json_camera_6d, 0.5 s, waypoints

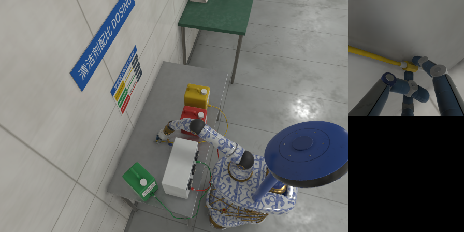R -117 189 1946, -43 48 76, -90 -21 -37, 26, tips 0 28 102, 22 9 152, -5 10 146. Base. Camera 2559, -8 -52 -85
{"arm": {"position": [-0.117, 0.189, 1.946], "rotation": [0.016, 0.848, -0.529, -0.904, -0.215, -0.370], "gripper": 0.026, "thumb": [0.000, 0.028, 0.102], "index": [0.022, 0.009, 0.152], "middle": [-0.005, 0.010, 0.146]}, "base": [0.000, 0.000, 0.000]}

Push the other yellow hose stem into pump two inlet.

{"arm": {"position": [-0.117, 0.190, 1.948], "rotation": [0.007, 0.848, -0.530, -0.905, -0.220, -0.364], "gripper": 0.023, "thumb": [0.000, 0.028, 0.102], "index": [0.027, 0.012, 0.152], "middle": [-0.009, 0.013, 0.145]}, "base": [0.000, 0.000, 0.001]}
